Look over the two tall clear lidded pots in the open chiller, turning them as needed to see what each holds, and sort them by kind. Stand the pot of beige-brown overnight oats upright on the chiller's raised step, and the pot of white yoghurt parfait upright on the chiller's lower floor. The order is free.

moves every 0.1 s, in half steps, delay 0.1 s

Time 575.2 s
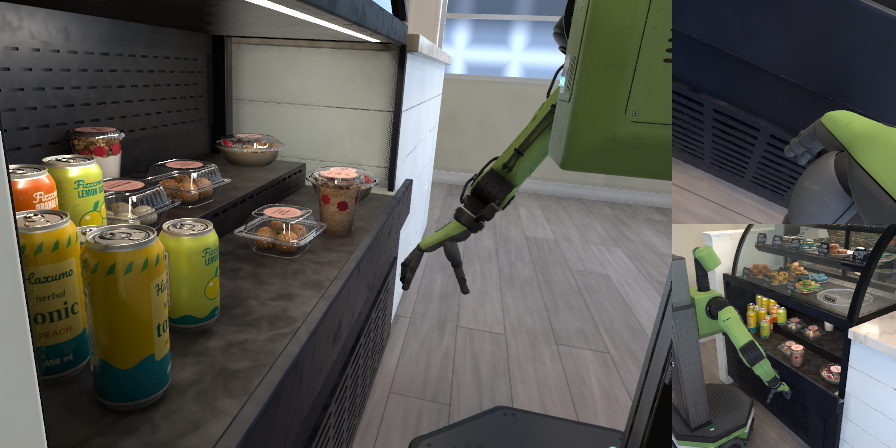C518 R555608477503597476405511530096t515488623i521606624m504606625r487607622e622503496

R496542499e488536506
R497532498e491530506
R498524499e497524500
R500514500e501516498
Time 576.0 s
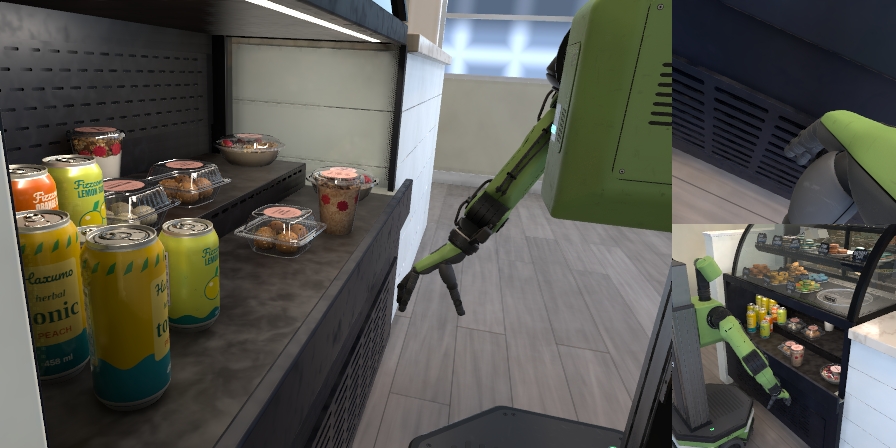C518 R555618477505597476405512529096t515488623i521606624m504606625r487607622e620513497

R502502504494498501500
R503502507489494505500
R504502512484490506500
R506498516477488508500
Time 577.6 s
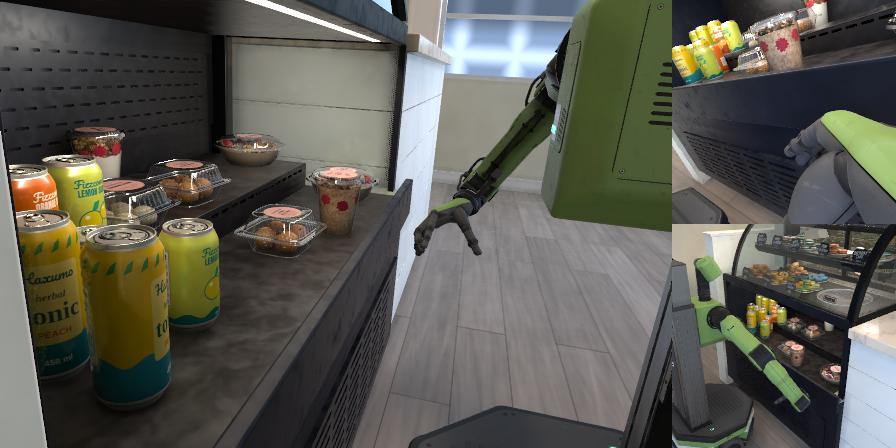C518 R565588493502558419401491491096t515488623i521606624m504606625r487607622e612508501

R488400531469492512500
R472402529471496509500
R451412524477500505500
R434424520482506502500
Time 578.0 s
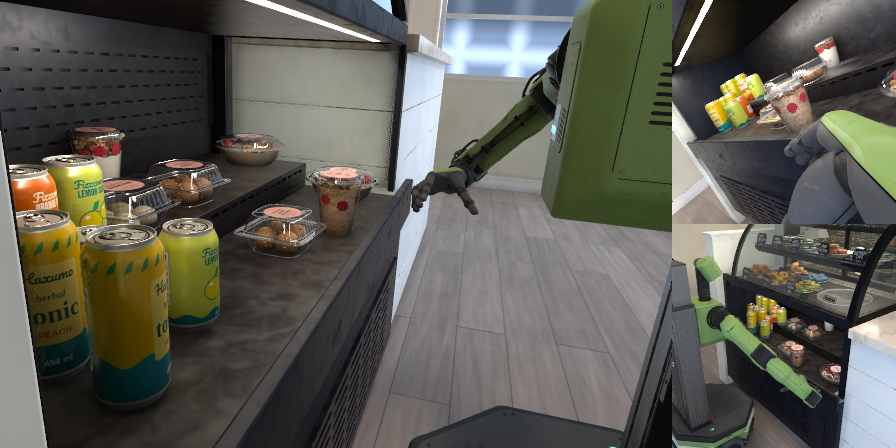C518 R561567500503541409402481489096t515488623i521606624m504606625r487607622e610509501

R419438514485512497500
R408450508487518494500
R400460503491522491500
R396468497494524488500
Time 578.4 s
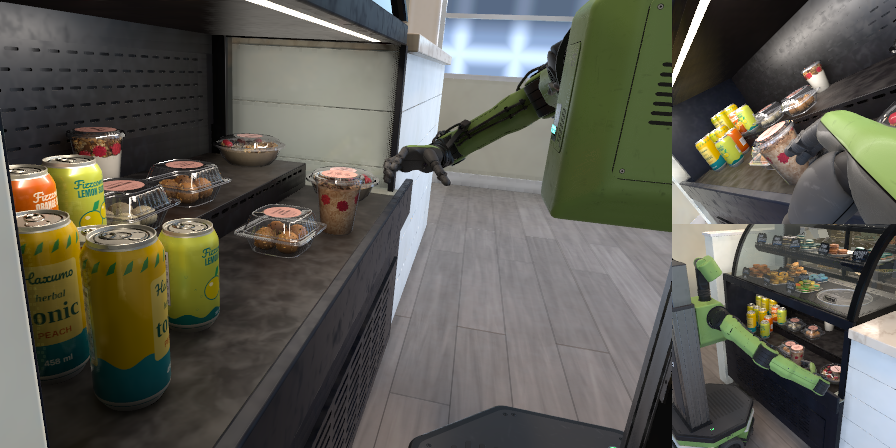C518 R543554503495532405401484499096t515488623i521606624m504606625r487607622e608509502

R394478491498526486500
R395486482499528484500
R404496473502526484500
R418504466502524487500
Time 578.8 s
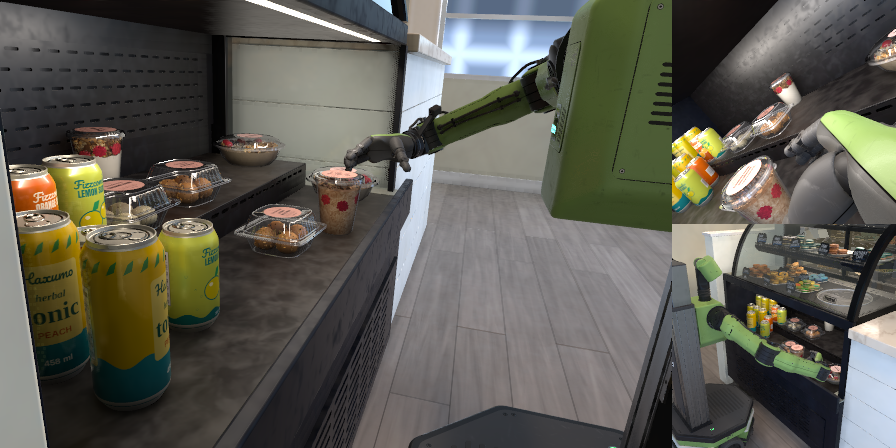C518 R521549500482531407402494517096t515488623i521606624m504606625r487607622e606507503

R441510465504518491500
R464512472502512494500
R482510484
R493506493500504500500
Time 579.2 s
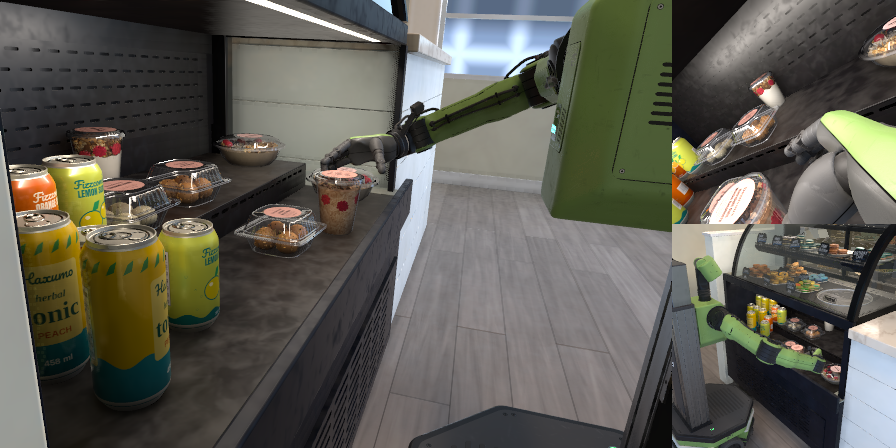C518 R510551494475534409404500527096t515488623i521606624m504606625r487607622e604505503

R498502499
hold
R500502497
R495510487
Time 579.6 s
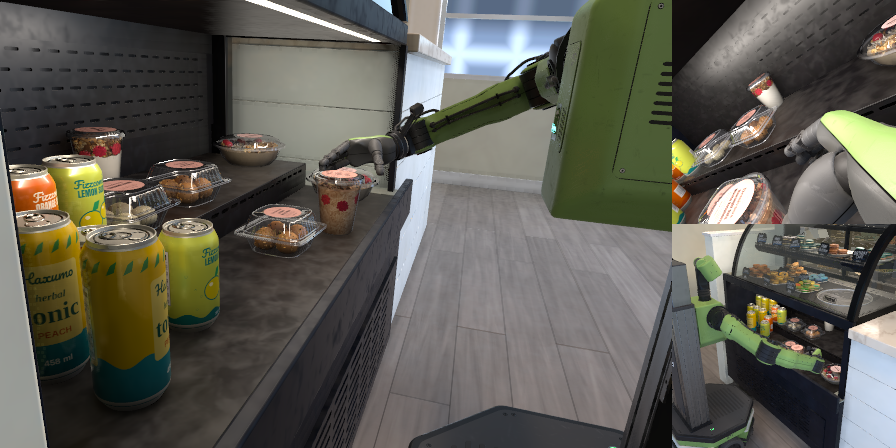C518 R510551493473534410404500528096t515488623i521606624m504606625r487607622e605505503

R490520469500504500500
R484534450500510500500
R482542436500516500500
R482540436500518500500
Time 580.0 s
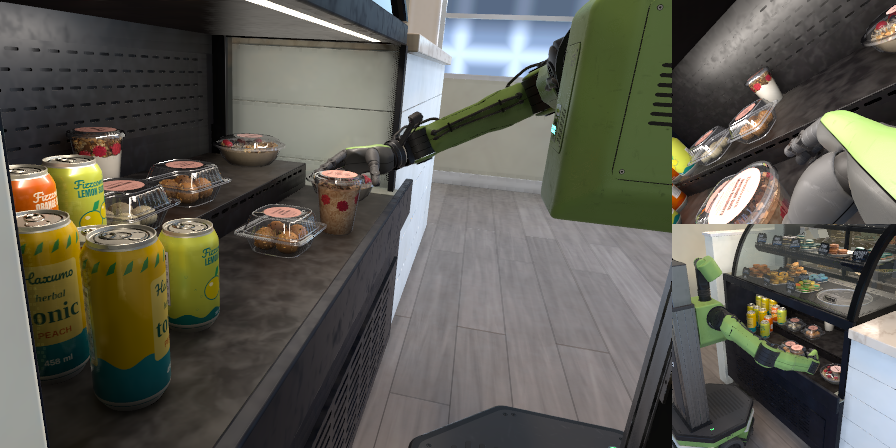C518 R507557485469534411406500533096t515488623i521606624m504606625r487607622e606508502

R484530447503518500500
R485518462503514500500
R489510475500510500500
R494504488500506500500
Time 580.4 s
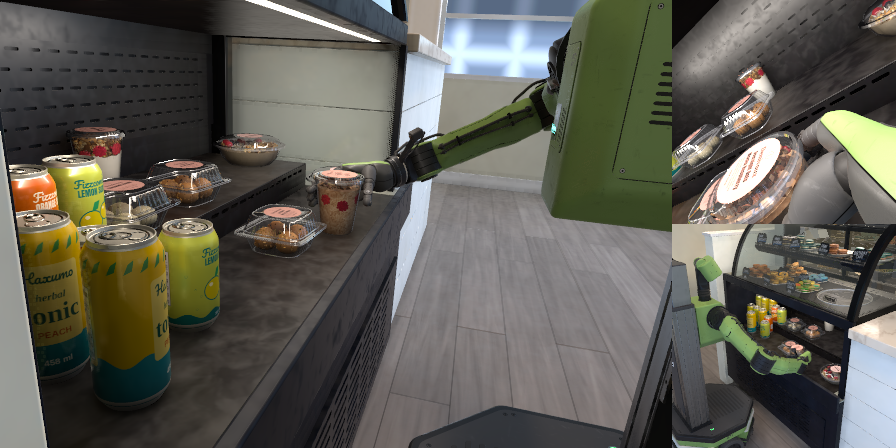C518 R504562475459534415410500543096t515488623i521606624m504606625r487607622e610515500

hold
hold
Rt500504501i500496501m500496500r500496500
Rt500512501i500488501m500488500r500488500
Rt500510501i500487501m500488500r500488500
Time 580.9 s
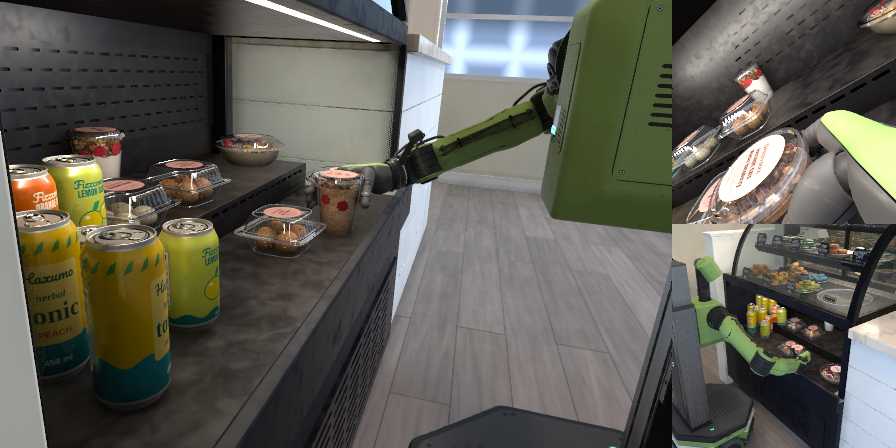C518 R503563474458534416411500545096t515489623i521605625m504605625r488606622e611517500

Rt500513500i500489500m500488500r500488500
Rt500512500i500489500m500488500r500488500
Rt500505500i500496500m500492500r500493500
Rt500503501i500499500m500502500r500498500
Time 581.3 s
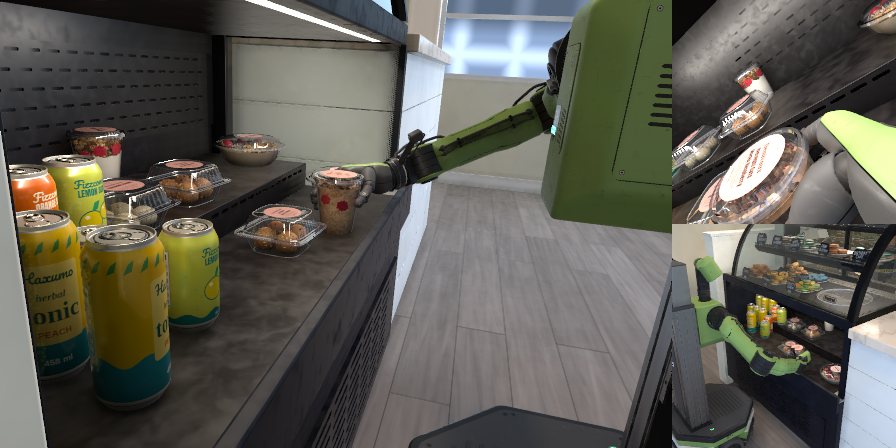C518 R503563474458534416411500545072t515502624i521590625m504590625r488589622e611516500

Rt500509501i500497501m500503500
R501498498t501514501i500495501m500501500r500499500
R500488500500496500500t501512500r500498500
R498476499500488500500t501511500i500491500m500497500
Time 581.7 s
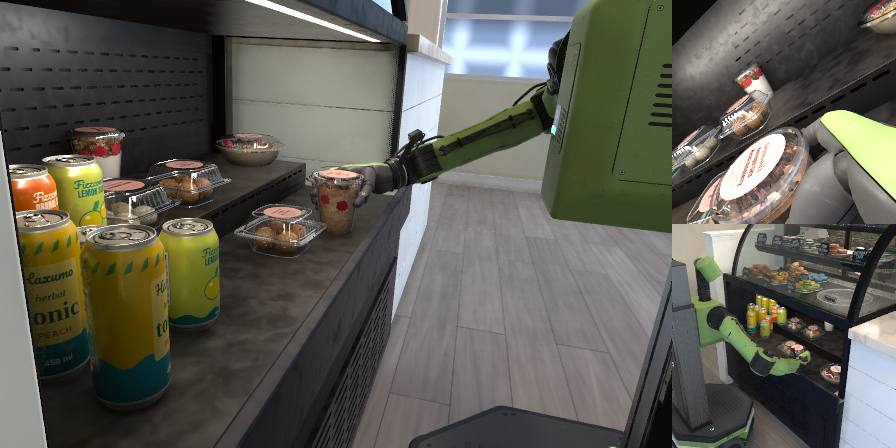C518 R503562474458534416411500545072t515504625i521591626m504591625r487588622e611516500

R497468500500486500500r500497500
R497470500500488500500
R500480500500492500500t502511500
hold
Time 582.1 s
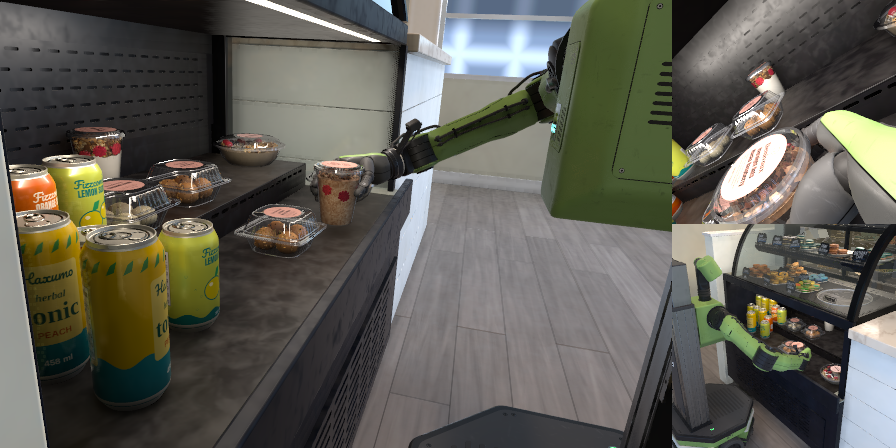C518 R503557474465534413407500538070t514504625i521590626m504589626r487587622e608511502

R500498500
hold
R498498499
R492496501500506500500
R483494503500512500500
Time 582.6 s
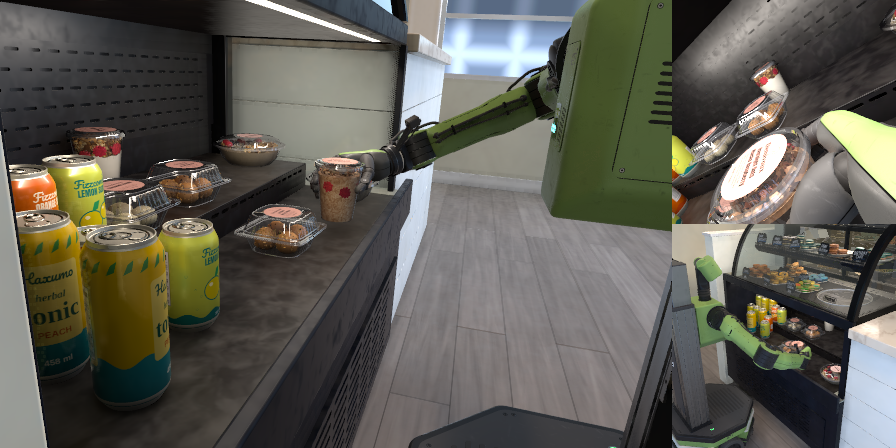C518 R503556474466534412407500536070t514505625i521590626m504589626r487587622e607510502

R474492506500518500500
R467490508500526500500
R462488512500532500500
R462488512500536500500
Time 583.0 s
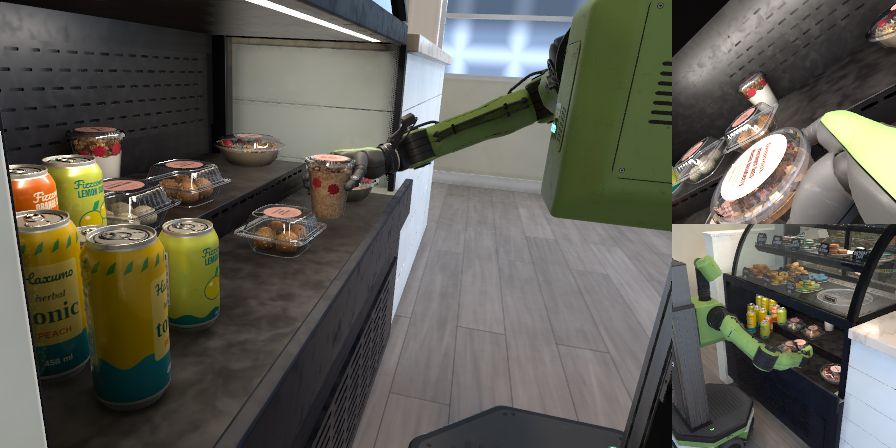C518 R498555476455534417412500548070t514505625i521590626m504589626r487587622e608512501

R466490513500538500500
R472490515500538500500
R478490517502538501500
R484492516502538501500
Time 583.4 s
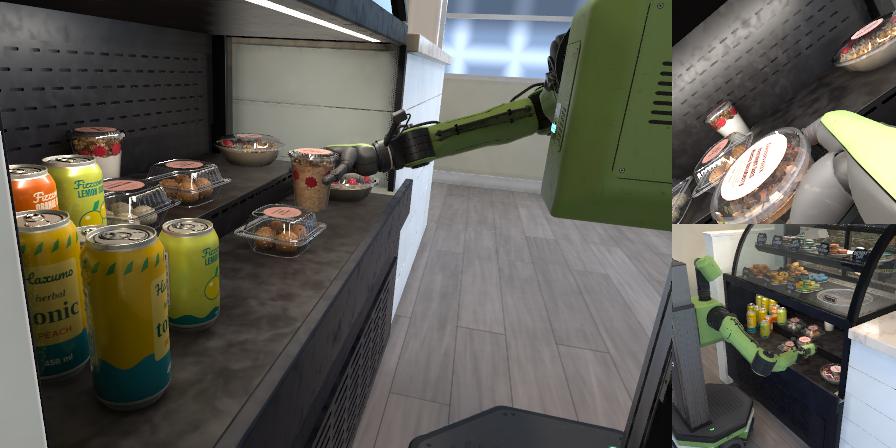C518 R490553479435534432428500569070t514505625i521590626m504589626r487587622e609518500

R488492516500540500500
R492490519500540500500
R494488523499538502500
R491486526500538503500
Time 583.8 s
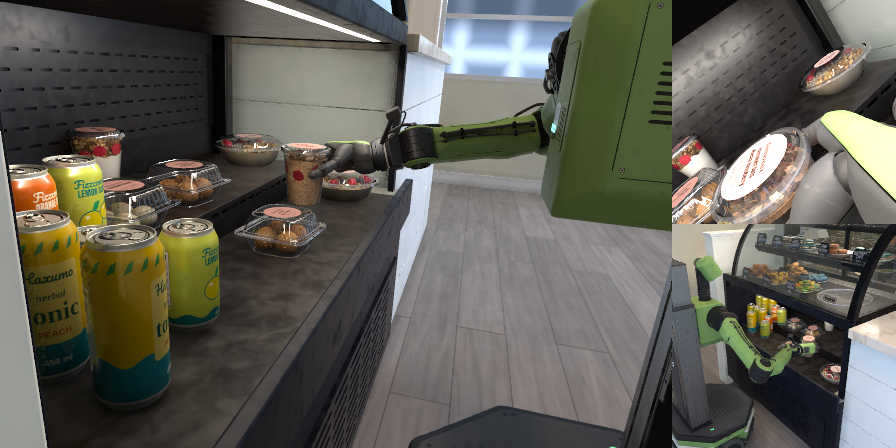C518 R486551484418534454451500587070t515505625i521590626m504589626r487587622e610529496

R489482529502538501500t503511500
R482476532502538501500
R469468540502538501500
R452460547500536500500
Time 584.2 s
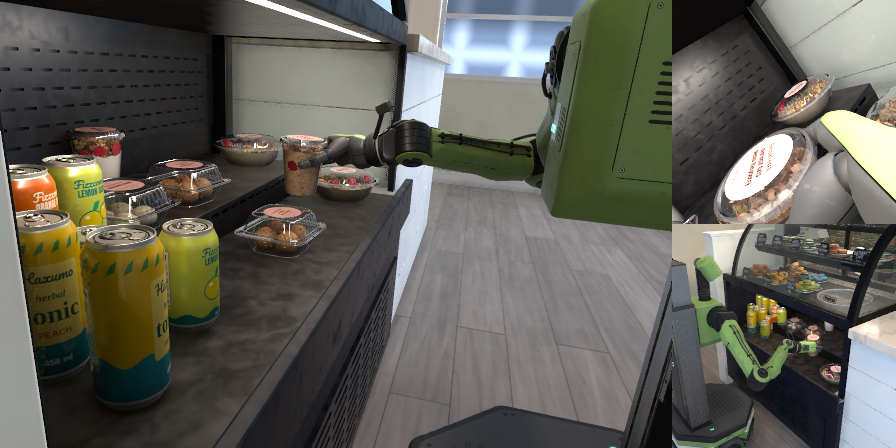C518 R484548491408534478477499597070t516504624i521589625m504589626r487588622e605545488

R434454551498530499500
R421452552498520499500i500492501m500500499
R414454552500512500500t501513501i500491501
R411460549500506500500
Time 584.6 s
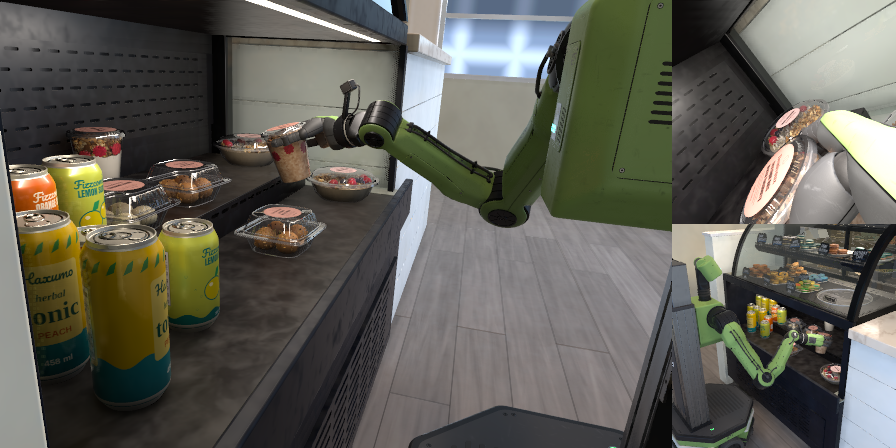C518 R471539502406534498498500600072t516503624i521591625m504589625r487587622e581560477

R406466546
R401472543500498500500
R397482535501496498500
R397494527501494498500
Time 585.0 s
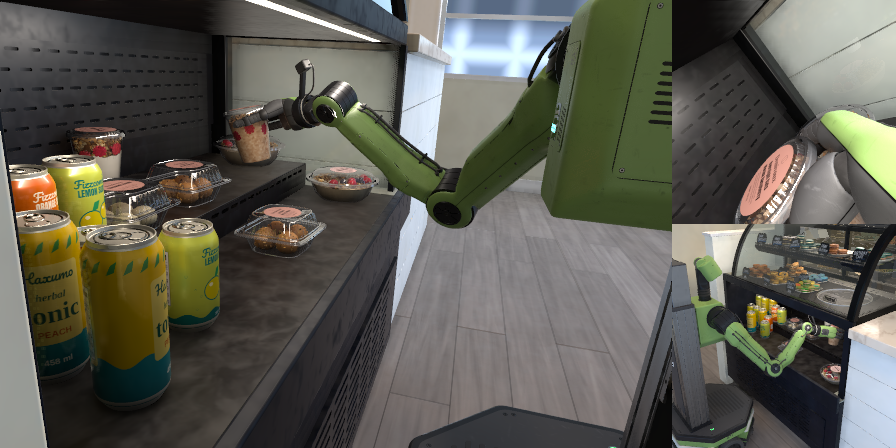C518 R450533511406534499500500600072t515503625i521591626m504590625r487588622e555558471

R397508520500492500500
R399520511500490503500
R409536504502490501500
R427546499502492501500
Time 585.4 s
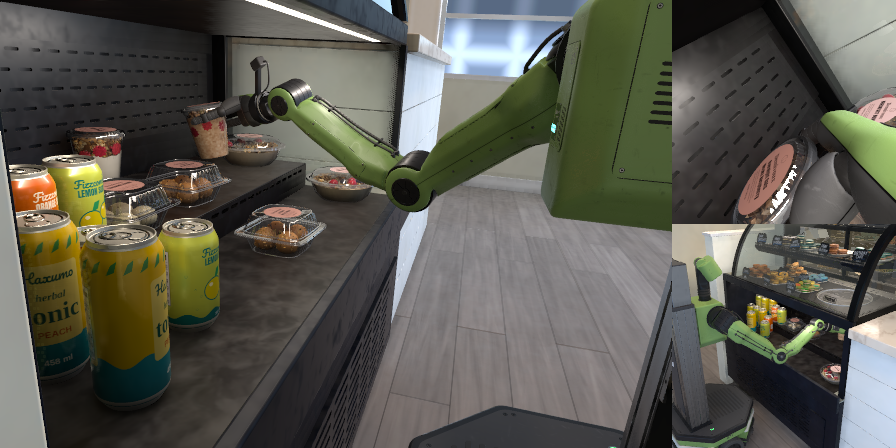C518 R428534514406535493493501600072t515503625i521591626m504590625r487588622e536549465

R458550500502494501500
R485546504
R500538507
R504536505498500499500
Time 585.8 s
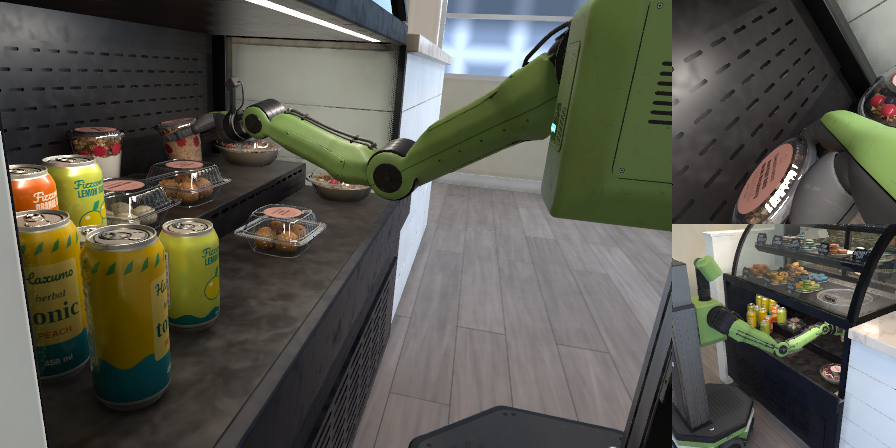C518 R416543513407534489488499599072t517503625i521591626m504590625r487587622e529545462

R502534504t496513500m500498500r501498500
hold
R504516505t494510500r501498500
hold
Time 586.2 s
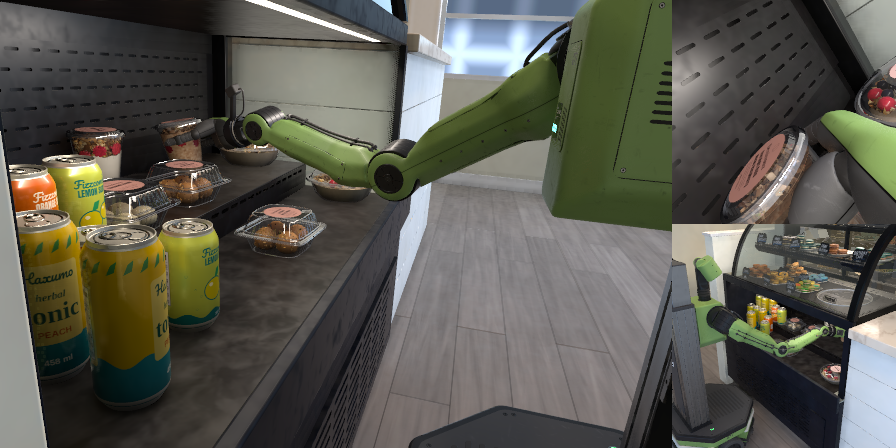C518 R416546513406533488487500599069t518505625i522590626m504588625r488586622e529545462

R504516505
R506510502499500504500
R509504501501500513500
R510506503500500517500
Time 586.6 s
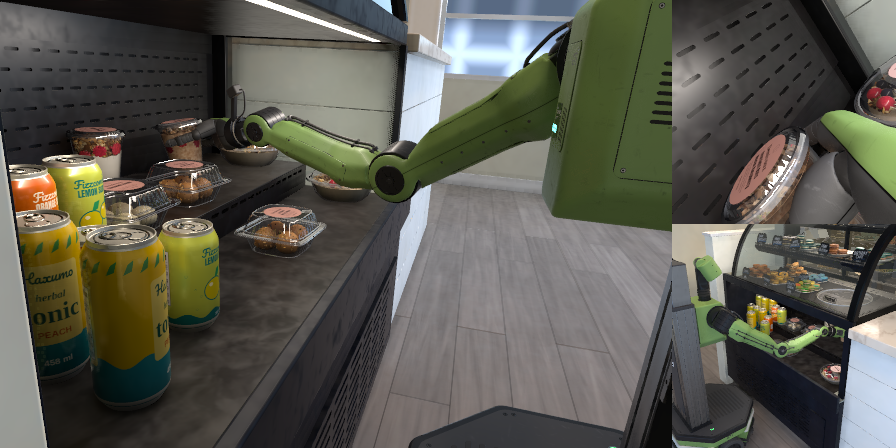C518 R417545513406531488487500599069t516505625i522590626m504588625r488586622e530546462

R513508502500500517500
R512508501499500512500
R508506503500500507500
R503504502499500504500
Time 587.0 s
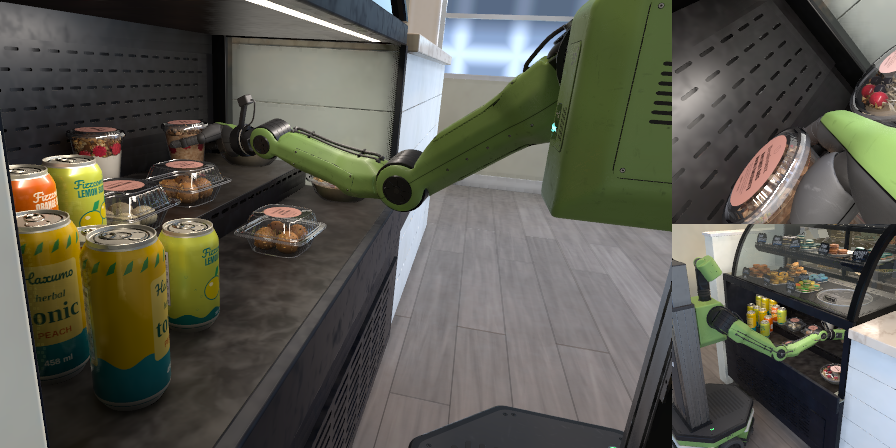C518 R419545513403521488487499599069t515505625i522589626m504588625r488587622e533550462

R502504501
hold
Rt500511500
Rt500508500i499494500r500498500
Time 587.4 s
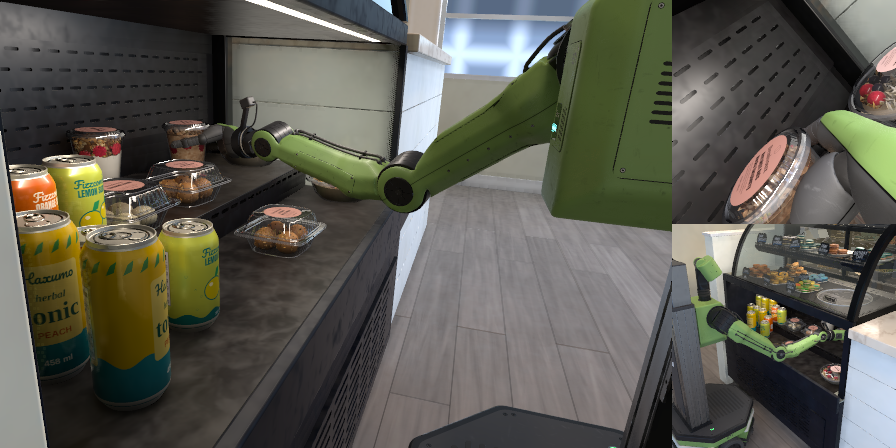C518 R419546513403519487487499599069t515505625i521590626m504588625r488587622e534550462

R500504503t500503500i500498500r500499500
R501502506t499499500i500501500m500501500r500501500
R501500506t499498500i500502500m500503500r500503500
R501500506t499497500i500503500m500504500r500504500
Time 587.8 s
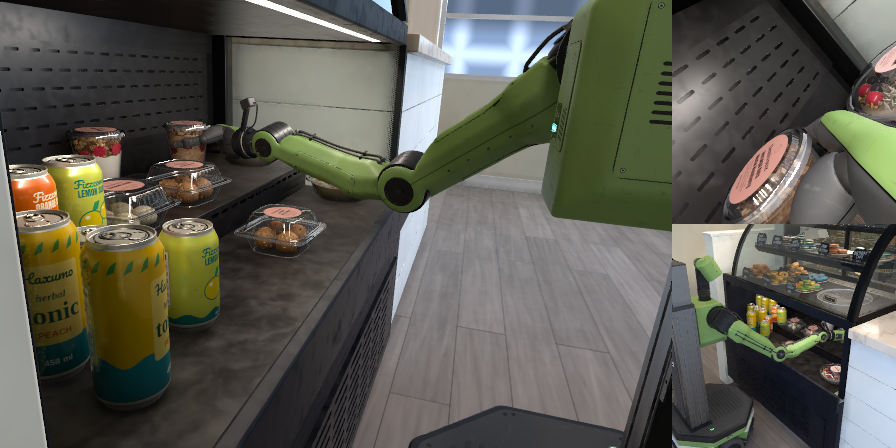C518 R419546514403519488487499599072t516503624i521591625m504589625r488587622e534550462

R502498504t499497500i500504500m500505500r500505500
Rt499488499i500511500m500512500r500514500
R500498500500500500500t500484498m500514501r500513500
Rt500489498i500508498r500510500
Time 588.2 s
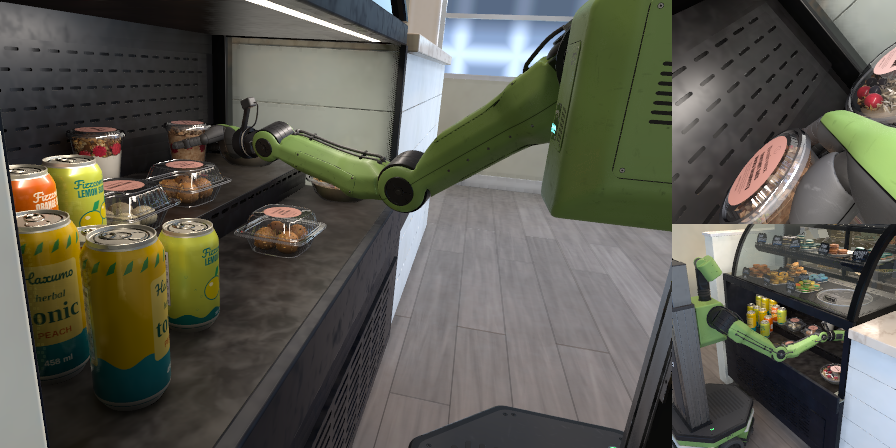C518 R420546514403520488488499599091t514494624i522601626m504599625r488598622e534550462

Rt501497499r500506499
Ri499503499
R504498501i499505498
R516492502501502498500
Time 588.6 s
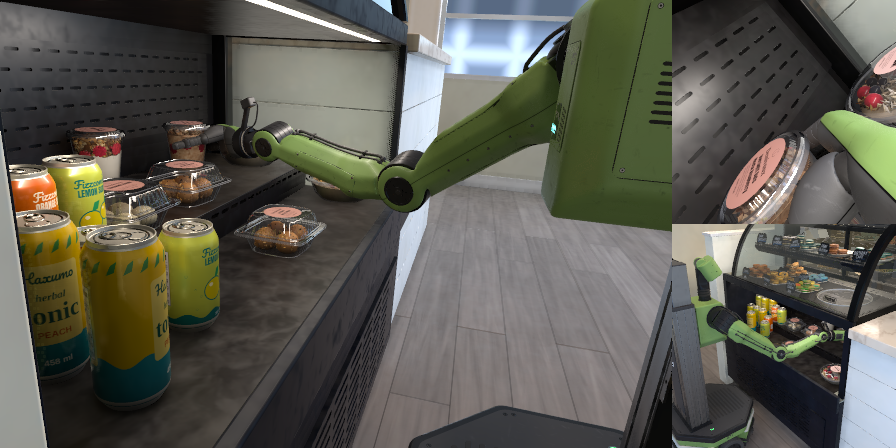C518 R420546514403520488488499599096t515487623i521604625m504606626r488607621e534550462

R528486502501502496500i500502499
R536480501499504494500i501501500
R540474502499506494500
R542464500499506492500
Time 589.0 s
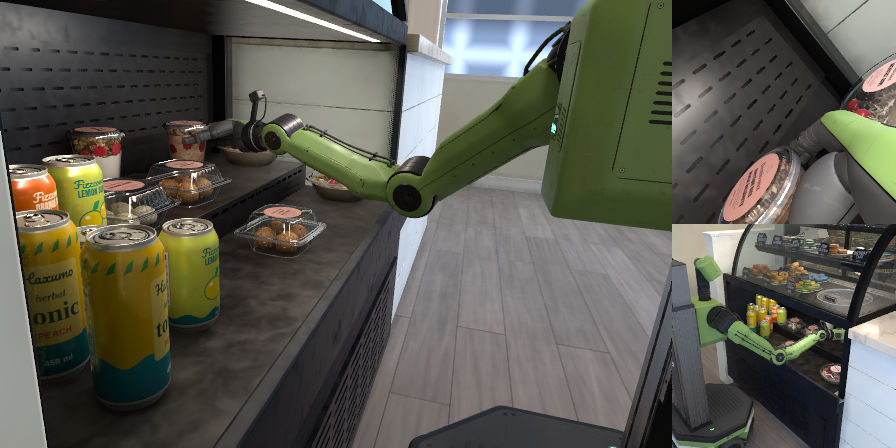C518 R426543515403523490490499599096t515488623i521604625m504606626r488607621e538553464

R540454499500506490500
R537450497499508487500
R538460495499508484500
R537480492499506477500
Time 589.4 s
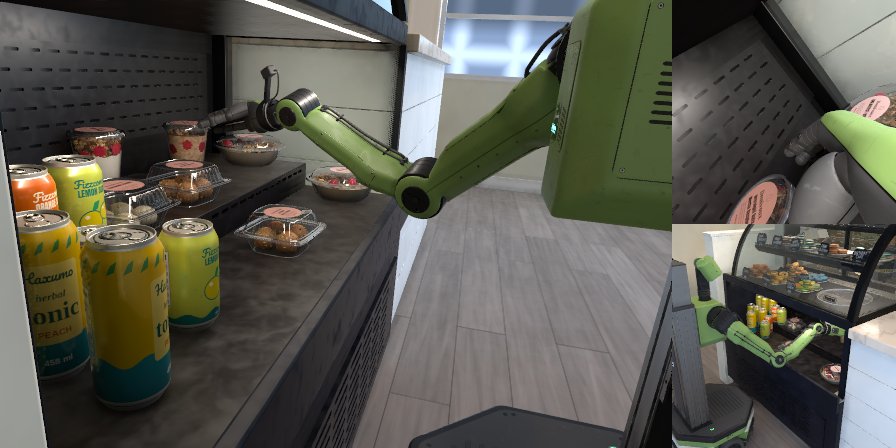C518 R435534515405531495495501600096t515488623i521605624m504606626r488607621e543554467

R536506487498506472500
R531524478497502466500
R522536466496498465500
R512536449493494465500
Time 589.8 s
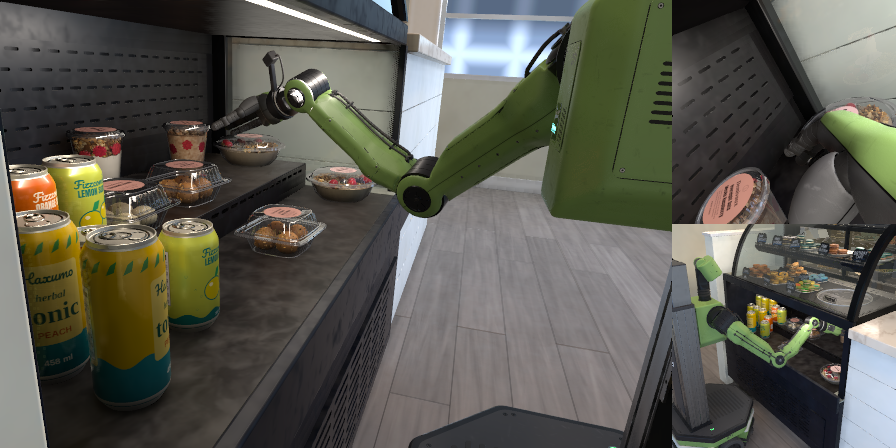C518 R442536511413550497498503600096t515488623i521606624m504606626r488607621e543553468

R499530433489490470500
R484522420489486477500
R465510414489482487500
R449500417494480498500
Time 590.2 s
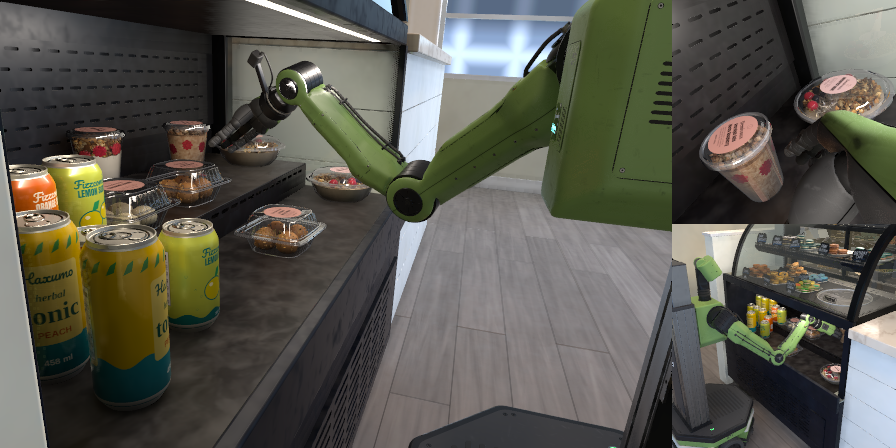C518 R442543497425565487491511599096t515488623i521606624m504606626r488607621e538554462

R436490425497480508500
R424486434502480518500
R418484446505480523500
R422488464509484526500
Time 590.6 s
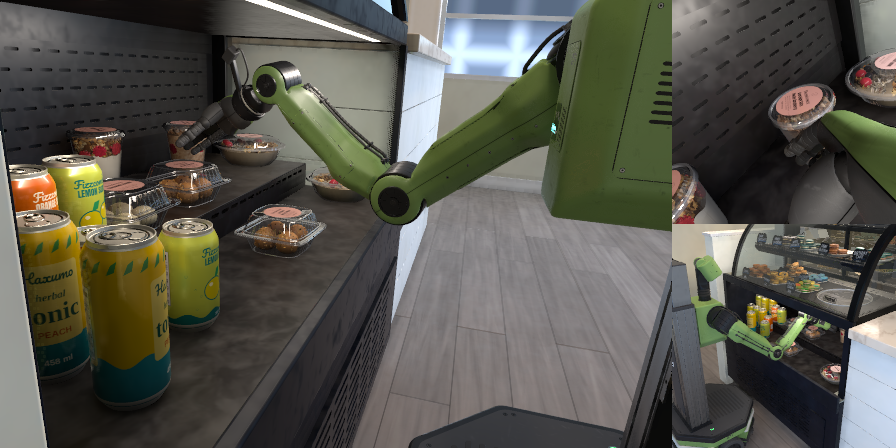C518 R427541481423559475476510597096t515488623i521606624m504606626r488607621e530553452

R435492481508490523500
R453500491507494517500
R471502496505496511500
R487502501
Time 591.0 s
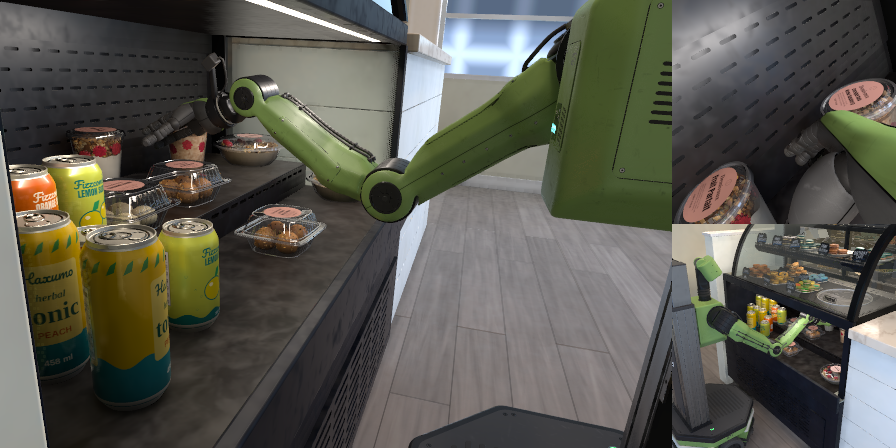C518 R415539477418550472468501595096t515488623i521606624m504606626r488607621e525551447

hold
hold
hold
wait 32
R488506496500498500500t500506502i500498501m500498500r499496500
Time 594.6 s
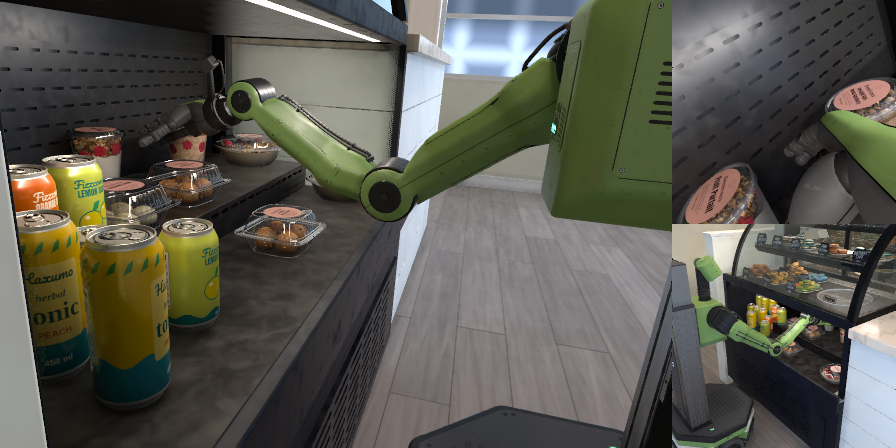C518 R414539477417549472468500595096t515488623i521606624m504606626r488607621e525550447

R471514492500496500500t500509502i500496501m500495500r499494500
R455526488500494500500i500496501r500494500
R444536482500494500500i500497500m500496499r500495500
R441536480500494500500m500496500
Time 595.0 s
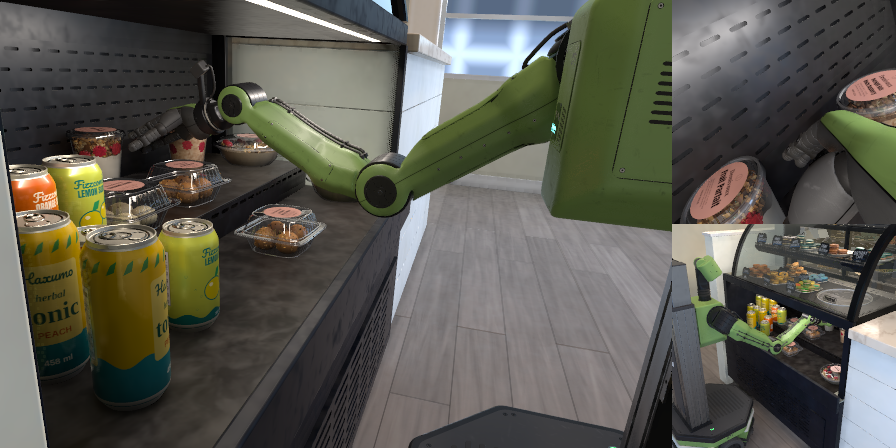C518 R408542475418549470466500594090t516495625i521599626m504602626r487601621e522548446

R447530482500494500500m500496500
R459520485500496500500
R471512492500498500500i500505498m500499500
R480506493500498500500t500504501i500506499r500498500
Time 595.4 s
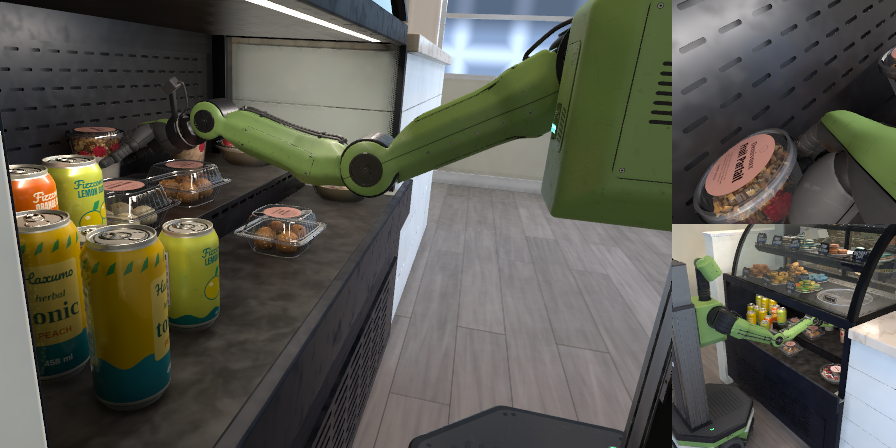C518 R397549471419549466461500592085t516496625i521596627m504597625r487598621e516539443

R487504494t500509501i500503499m500498500
Rt500513501i500498500m500497500r500500501
R498502499t500511501i500496501m500496500r500501500
Rt499493499i500500499m500502500r500501500
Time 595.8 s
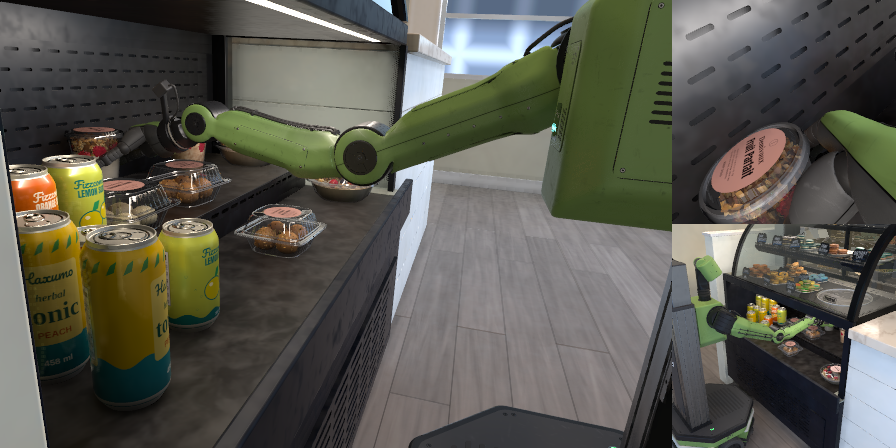C518 R395550470420548465460500592079t516503625i521598626m504596625r487597621e513536443

R499500502t499493499i500499499m500493500r500491500
Ri500505499m500488500r500488500
Rt500497500r500488500
Rt500502500i500498500m500503500r500499500
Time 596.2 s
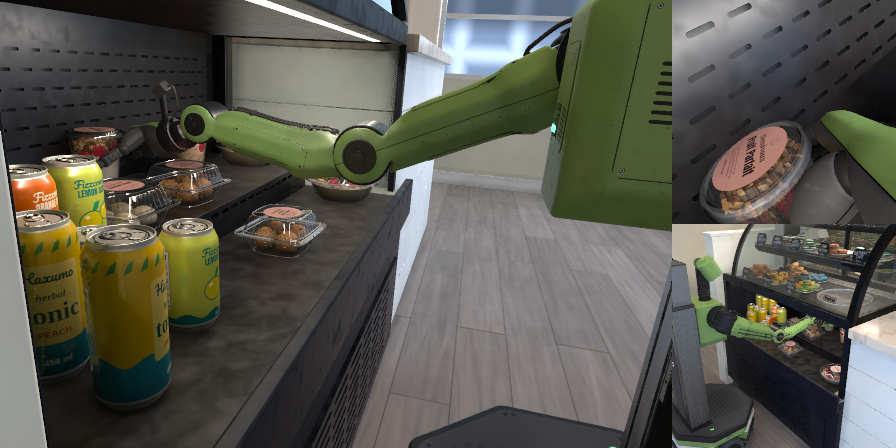C518 R394550470420549465460500592080t515498625i521597626m504589626r487590622e513535443

Rt501508501i500495500m500504500r500503500
Rt501514501i500492500m500502500
R501492498t501512501
R507480497t500510500i500496500m500498499r500499500
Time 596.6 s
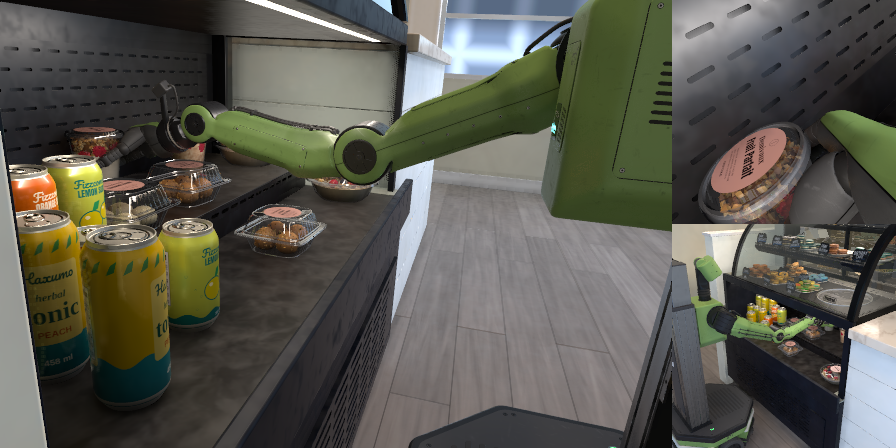C518 R394550470420549465460500592073t515503625i520592627m504589626r487589622e513535443

R512470496t501508500i500496500m500496499
R516466494
R512474496t502508500i500495500m500495500r500498500
Rm500495500
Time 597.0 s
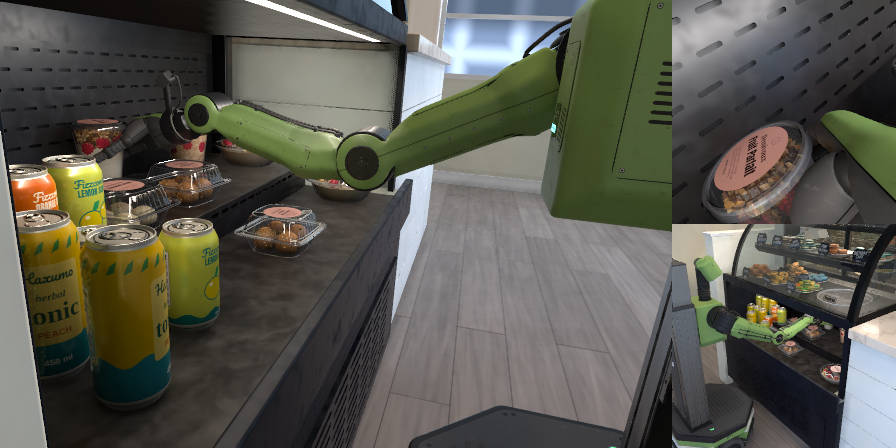C518 R397545470420549465460501592069t514506625i520591626m504589625r487588622e515538443

R501496498t502509500
hold
hold
Rt502510500i501495500m501494500r500498500
hold
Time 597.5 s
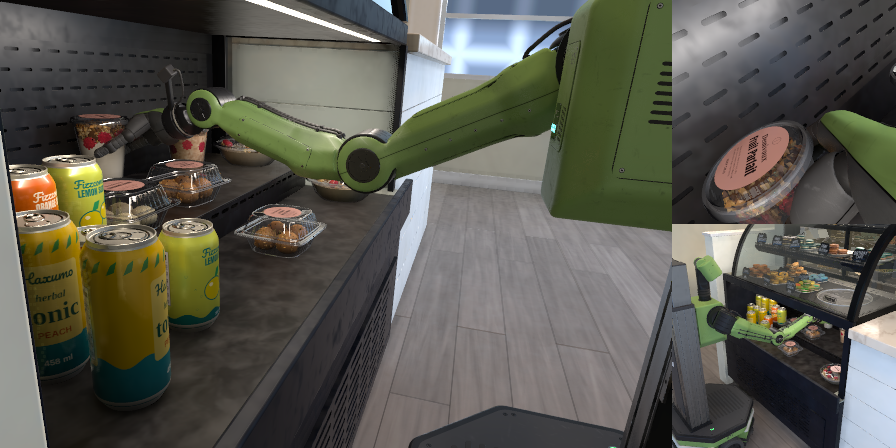C518 R397544469420549465461500592068t514506625i520590626m503589625r487587622e515538443

R500496497
hold
hold
hold
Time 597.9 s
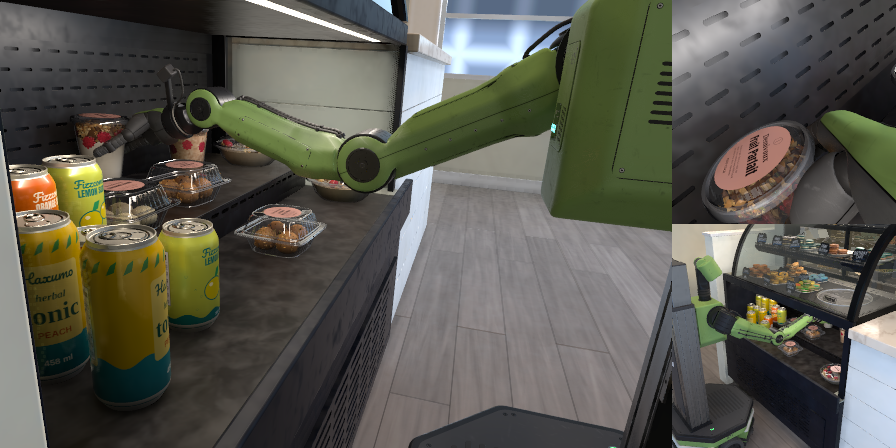C518 R397543469420549465460501592068t515506625i521589626m504588625r487586622e515538443

R511490505
R522482511502502501500
R537470517500504500500
R551464522500506500500
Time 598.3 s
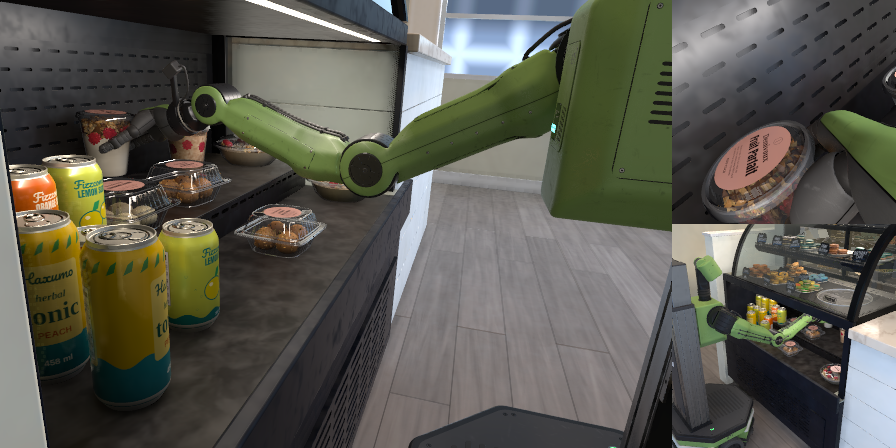C518 R400541471419549466461500592068t515506625i521589626m504588625r487586622e516540443

R571460528500510500500
R584464533502512501500
R588470535502512501500
R583480535502512501500
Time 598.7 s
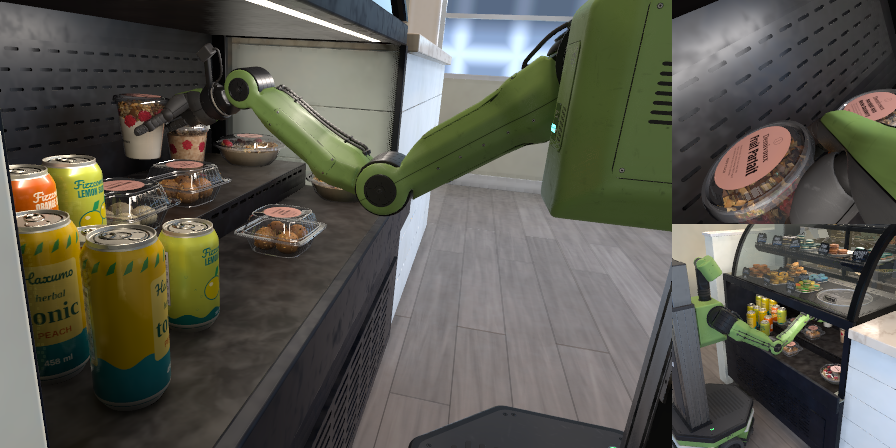C518 R415534477417548473468499595068t515506625i521589626m504588625r487586622e523548447

R582488536500514500500
R585496536500514500500
R589504537500516500500
R593512534500516500500
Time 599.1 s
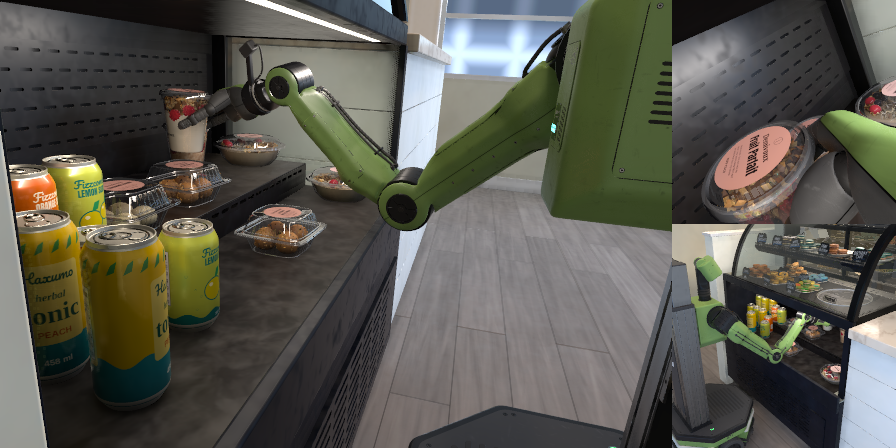C518 R433532486414548481478499598068t515506625i521589626m504588625r487586622e534556454

R594514530500516500500
R595516526498516499500
R598518518498516499500
R600522512500514500500
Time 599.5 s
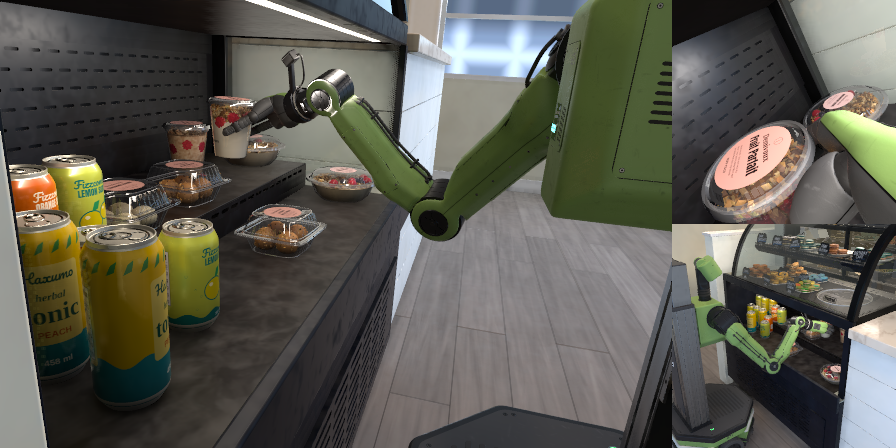C518 R453535492413548491490500599068t515506625i521589626m504588625r487586622e550562462

R601528503500512500500
R598536494498508499500
R582552485
R564568482500494500500
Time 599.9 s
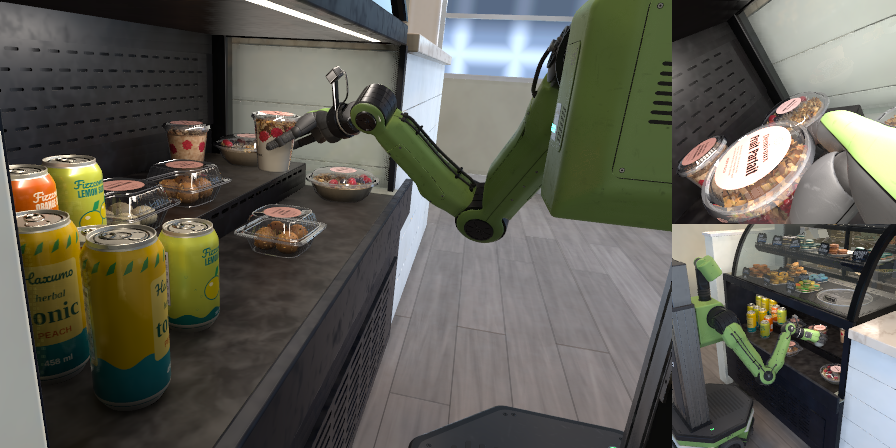C518 R474541492412548498497500600068t515506625i521589626m504588625r487586622e572565470

R539580486500488500500
R520580489500484500500
R506570495500486500500
R502554497501490498500
